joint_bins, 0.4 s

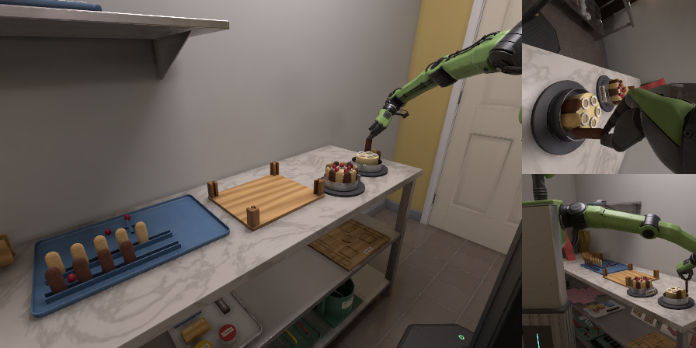R joints -50 78 32 81 5, 204 -694 968, 54 -22 -81, 37 93 -1, 0, tips 15 35 125, 16 55 126, 6 44 63, -10 43 55. Torso joints 794. Base. Camera 719 568 1323, 2 -92 -39, -100 -1 -3

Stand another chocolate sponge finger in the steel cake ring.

128 129 127 130 129 0 129 128 128 128 128 128 128 128 128 128 128 128 118 128 128 128
